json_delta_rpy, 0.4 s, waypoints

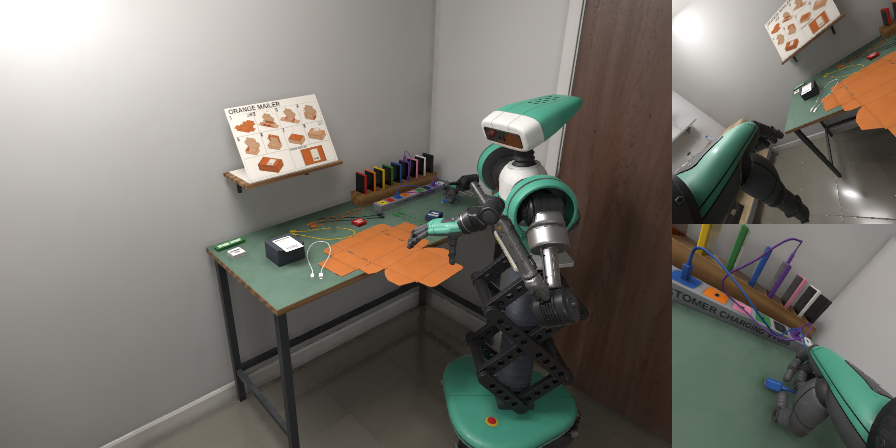R 157 -676 862, 13 -26 -96, 29 -91 29, 7, tips 17 31 106, 18 63 107, 6 44 74, -10 40 66, -21 39 60. L 370 342 1124, 24 -13 -96, -84 46 -27, 96, tips 15 12 123, 21 -106 124, 4 -106 125, -13 -107 122, -28 -104 102. Base. Camera 552 1536 1763, 6 -91 -42, -100 -5 -4

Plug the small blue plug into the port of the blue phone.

{"right": {"position": {"x": 0.0, "y": 0.0, "z": -0.4}, "grip": 0.02, "thumb": {"thumb_x": 0.4, "thumb_y": 4.3, "thumb_z": -1.4}, "index": {"index_x": 0.1, "index_y": -5.1, "index_z": -1.3}, "middle": {"middle_x": 0.0, "middle_y": -0.1, "middle_z": -2.3}, "ring": {"ring_x": 0.1, "ring_y": 0.2, "ring_z": -2.5}, "little": {"little_x": -0.2, "little_y": -0.3, "little_z": -1.5}}, "left": {"position": {"x": 0.1, "y": 0.2, "z": -0.1}}, "base": {"forward": 0.0, "left": -0.2, "turn_left": 0.0}}
